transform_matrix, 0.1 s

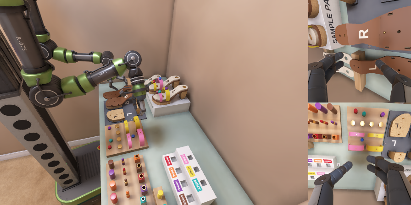R 393 -307 1046, 0 0 -100, 5 100 0, 32, tips 0 -25 146, 12 24 146, -12 24 146. L 423 104 926, 55 -11 -83, -77 31 -55, 74, tips 0 46 146, 12 -45 147, -12 -45 147. Base. Camera 188 -795 1539, 39 66 -64, 88 -47 5
right matrix: -0.999 0.053 0.004 0.393 0.053 0.999 0.001 -0.307 -0.004 0.002 -1.000 1.046; gripper: 0.032; thumb: 0.000 -0.025 0.146; index: 0.012 0.024 0.146; middle: -0.012 0.024 0.146
left matrix: -0.321 -0.774 0.545 0.423 -0.943 0.313 -0.111 0.104 -0.084 -0.550 -0.831 0.926; gripper: 0.074; thumb: 0.000 0.046 0.146; index: 0.012 -0.045 0.147; middle: -0.012 -0.045 0.147
base: 0.000 0.000 0.000

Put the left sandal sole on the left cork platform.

right matrix: -0.999 0.053 0.004 0.393 0.053 0.999 0.001 -0.307 -0.004 0.001 -1.000 1.047; gripper: 0.033; thumb: 0.000 -0.026 0.145; middle: -0.012 0.025 0.146
left matrix: 0.066 -0.832 0.551 0.421 -0.982 -0.152 -0.112 0.123 0.177 -0.533 -0.827 0.926; gripper: 0.075; thumb: 0.000 0.047 0.146
